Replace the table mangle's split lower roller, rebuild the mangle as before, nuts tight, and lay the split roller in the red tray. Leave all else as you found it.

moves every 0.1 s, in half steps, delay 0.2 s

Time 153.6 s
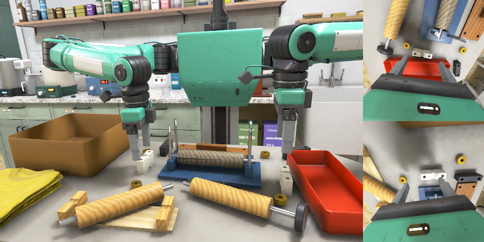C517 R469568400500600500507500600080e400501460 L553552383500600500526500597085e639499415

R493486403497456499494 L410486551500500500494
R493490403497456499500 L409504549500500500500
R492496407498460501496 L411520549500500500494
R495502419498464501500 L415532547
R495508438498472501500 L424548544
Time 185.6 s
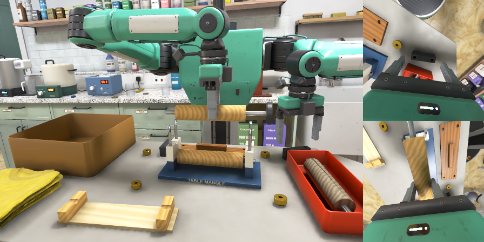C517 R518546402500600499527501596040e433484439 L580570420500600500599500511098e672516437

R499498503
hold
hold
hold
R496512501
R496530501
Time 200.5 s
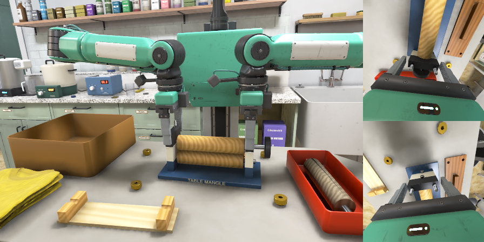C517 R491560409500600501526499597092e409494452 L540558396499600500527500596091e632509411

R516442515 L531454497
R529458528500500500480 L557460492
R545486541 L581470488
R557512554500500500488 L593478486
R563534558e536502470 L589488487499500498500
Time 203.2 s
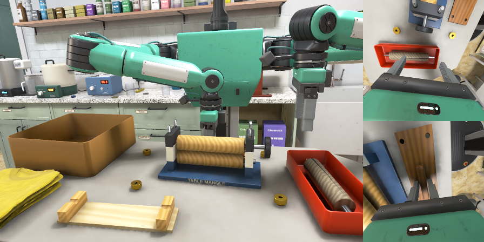C517 R519581435500600500527500596025e430502437 L569548391500600500527500596091e656505423

R499498503500500500483
hold
hold
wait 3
R499482503
R499464503
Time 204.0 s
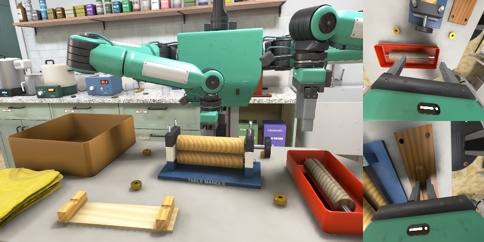C517 R519581435500600500527500596017e430502437 L570548391500600500527500596091e656505423

R501436502e494460508
R500412500e494446513
R499396496e493440517
R496392489
R494396470
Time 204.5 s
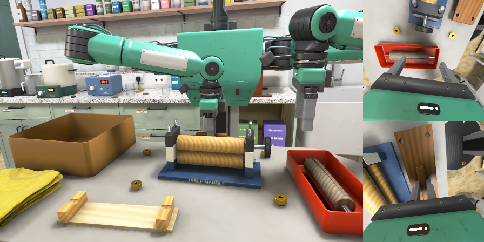C517 R519569434500600500527500596017e429494439 L569547391500600500527500596091e656505423

R491408452499498503500
R489428427
R490454412498500505500
R487478405e520496491
R489492409495500504500
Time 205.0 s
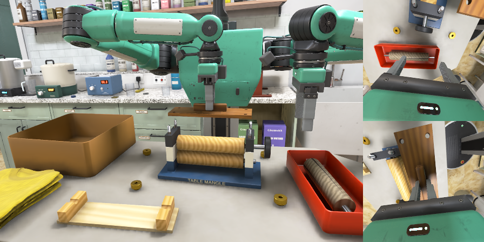C517 R518543421498600499526501596017e429482442 L570547391500600500527500596091e656505423

R491504433495500504500
R494510460
R496510482
hold
hold
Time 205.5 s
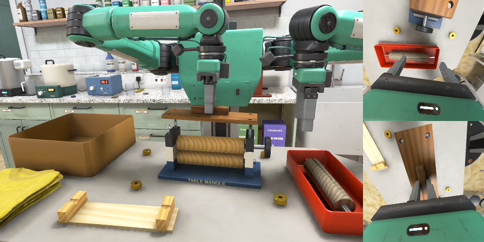C517 R515543404495600497527504596017e432483440 L570548391500600500527500596091e656505423

hold
hold
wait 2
R501506502
R501514502
R501518502
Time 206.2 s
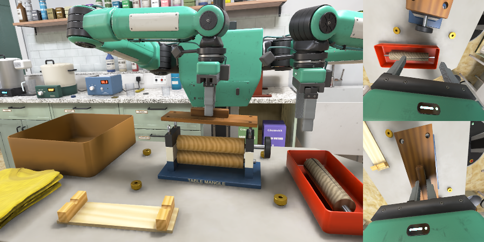C517 R515544403495600497527504596017e432483440 L570548391500600500527500596091e656505423

R499516503
R499508503
R499502503
hold
hold
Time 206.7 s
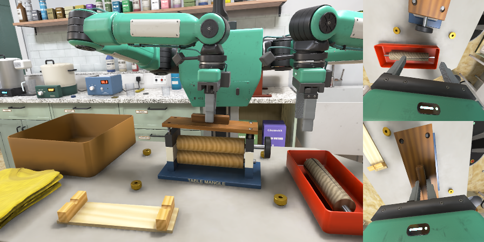C517 R516548403495600497526504596017e433485439 L570548391500600500527500596091e656505423

R499504504
R501512504
R501516504
R501514504503502497500
R499510503504502492500
R499510503506502492500
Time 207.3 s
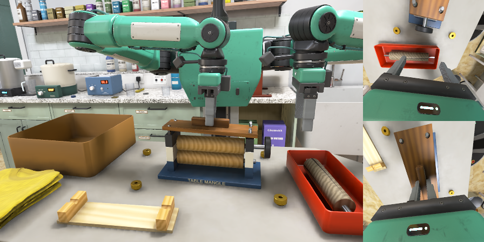C517 R516550403495600497526505596017e433486439 L569548391500600500527500596091e656505423

R499506503
R499502503
hold
hold
R499498503500500500500
hold
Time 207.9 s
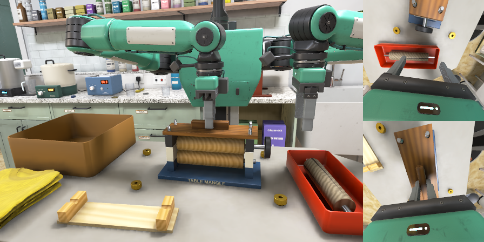C517 R515552402499600499526501596017e430489439 L570548391500600500527500596091e656505423

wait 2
R499498503500500500516 L494496496500500500496
L486498486500498500486
L473512471500494500500
R499496503501500502500 L461530457500490500487
R499484503 L453544447500490500500
R497470503 L449552440500490500488
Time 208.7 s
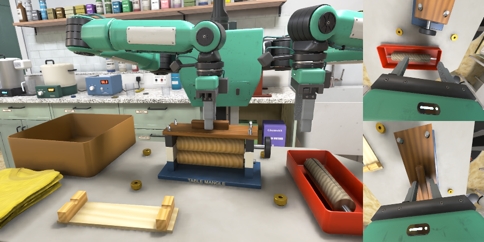C517 R516552403499600499526501596033e430489439 L567548388500600500525500597077e653506421

R492458507500494500500 L448558438500488500500
R482454515499484498503 L450560443497488499493
R462464531501464497500 L457562452497490499500
R445480543502446499500 L465560462498492501500
R429498551500432500500 L477548476
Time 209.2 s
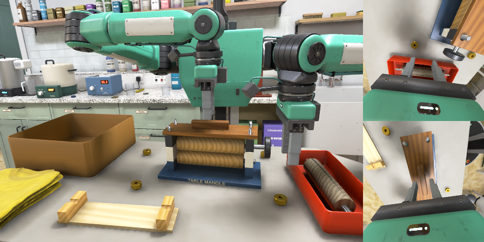C517 R514544404499600500521501598034e429486441 L554563372500600501515499599045e638512413

R421510558500424500503e422524549 L490534489498498501500
R418518561502422499500e418528557 L497516499
R416522562502418499500e420532562
R418524561500418500500e422534568
R418528561500420500504e428538572
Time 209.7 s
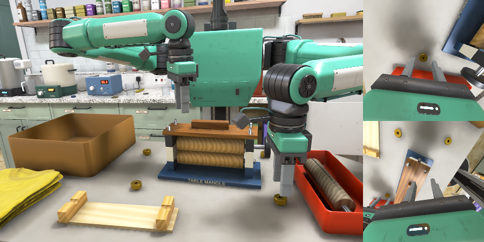C517 R496544417499600500461500592039e410490453 L549574366500600500511500599045e631517411

R423534557502424499500e433538575
R428546553502428499500e438538577
R440564545500438500500
R451578536500450500500
R468582524500468500500
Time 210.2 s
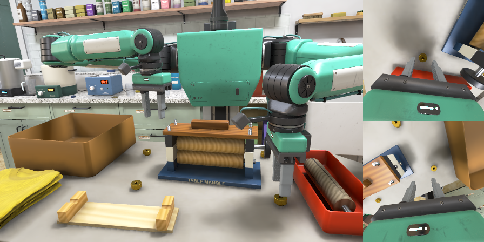C517 R475553432500600500410500544043e391499473 L549574366500600500511500599045e631517411

R482578515501482502500
R494562508501492502500
R499542503500496500500
R501518502
R501504502 L501498502
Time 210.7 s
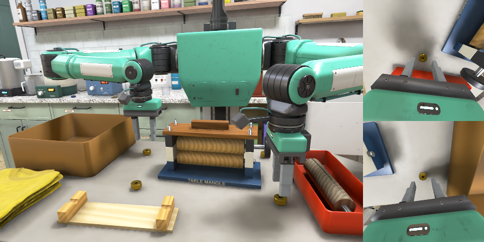C517 R467573438500600500402500518043e385510482 L549574366500600500511500599045e631517411

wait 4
R503498501
hold
R503498501
hold
hold
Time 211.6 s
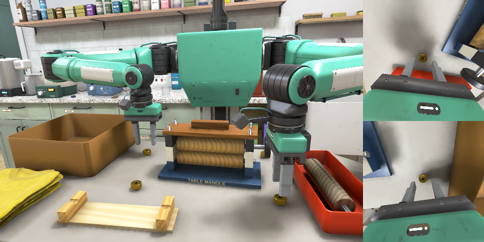C517 R467576438500600500402500517043e385512482 L549574366500600500511500599045e631517411

R502512499500500500497 L503512501500500500495
R504526499 L503528501
R504534499 L503536501
R502532499500500500494e506510492 L503532501500500500493
R501520502 L503520501
R501510502 L503510501
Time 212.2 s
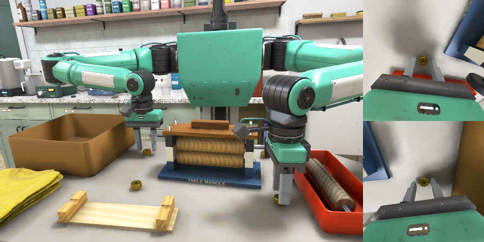C517 R467582437500600500402500517034e386514480 L549581366500600500511500599033e631520411

hold
hold
R501498502500500500480 L501498502500500500480
hold
hold
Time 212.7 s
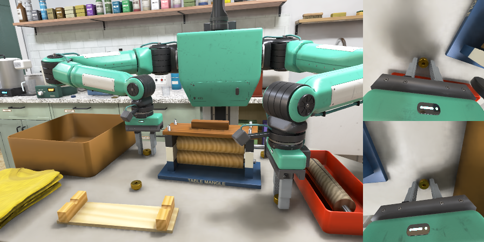C517 R467584437500600500402500517025e386515480 L549582366500600500511500599026e631521411

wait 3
R503484501 L501484502
R504466499500496500500 L501466504
R514444493498486501500 L499442509
R526428482498474501500 L495424517500502500500
R539418471500460500500 L489412527500504500500e499454496
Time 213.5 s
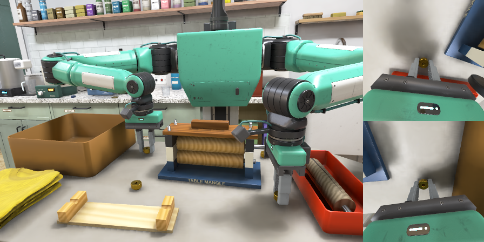C517 R467581437500600500401500516024e386513480 L549579366500600500511500599025e631520411

R547414464502448499500e539456442 L486408537500506500500
R554412460500442500500e544454438 L481408547500508500500
R555414459500440500500e548458438 L476412553500508500500
R555418459500438500500e549460442 L474416558500508500500
R555422457499438498500 L474420558500508500500
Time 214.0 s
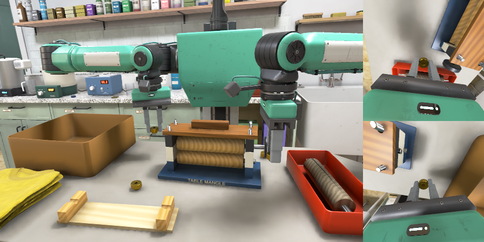C517 R479558427500600500404500473024e396501466 L545555375500600500516500599025e631506410

R548434462499446498500 L476436553502508499500
R542448468500454500500 L481452547502508499500
R529470479498468501500 L486476533
R519484487498480501500 L491494522501502502500
R509496495500490500500
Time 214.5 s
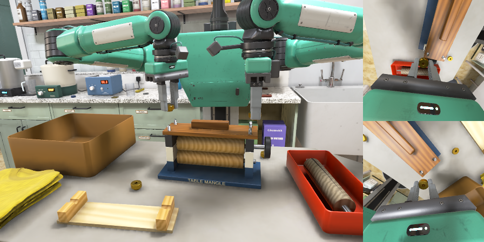C517 R490542418500600501425500434024e406495456 L539540387501600500522500597025e628500410

hold
L501500502
hold
hold
hold
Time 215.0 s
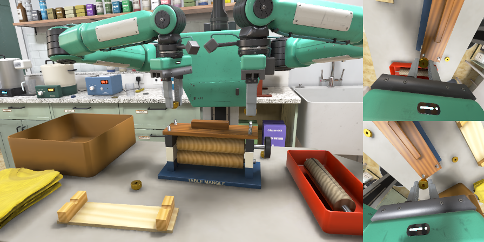C517 R493540416500600500432500426024e408494453 L538539390500600500523500597025e628500410

hold
hold
hold
R499498503
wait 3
R501512504 L501510504
R501524504 L503524503
R501530502 L503530503
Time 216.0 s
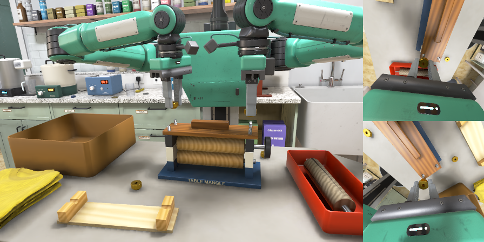C517 R492540416500600500432500427024e408495454 L538539390500600500523500597025e628500410

R501526502 L503526503
R501524504 L501522504
R501520502 L501518502
R501518502 L501518502
R501518502 L501516502
